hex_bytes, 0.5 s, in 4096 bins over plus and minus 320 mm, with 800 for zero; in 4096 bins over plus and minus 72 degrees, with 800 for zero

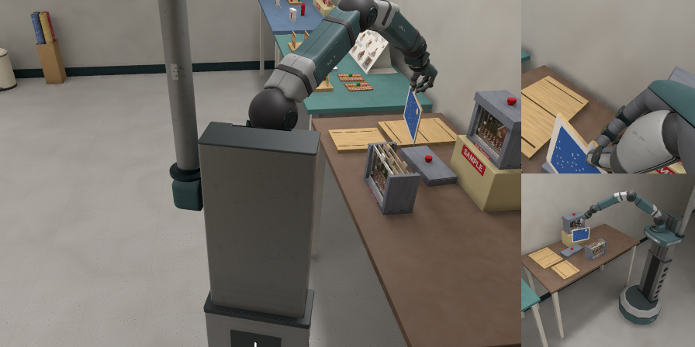R 547 625 1518, -13 92 36, 96 2 29, 0, tips 18 39 125, 19 53 123, 3 48 119. Base. Camera 974, 0 54 84, 100 0 0

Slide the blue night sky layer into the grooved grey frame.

7FF7FF7FE800800800FFF8008008008008008008008008004EE7F283D
